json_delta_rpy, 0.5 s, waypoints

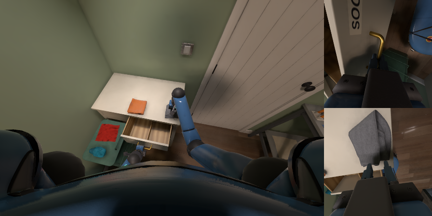R 513 -84 925, 0 1 -100, -18 -98 -1, 34. L 282 159 750, 50 -6 -87, -85 15 -50, 10. Base. Head 1 58. Camera 100 1 1649, 53 1 -85, 2 -100 0

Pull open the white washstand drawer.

{"right": {"position": {"x": -0.6, "y": 0.5, "z": 0.4}, "rotation": {"roll": 0.0, "pitch": -0.1, "yaw": 0.0}}, "left": {"position": {"x": -56.4, "y": 11.0, "z": -2.0}, "rotation": {"roll": -0.9, "pitch": 6.1, "yaw": -1.4}, "grip": 0.00}, "base": {"forward": 0.0, "left": 0.1, "turn_left": 0.0}}
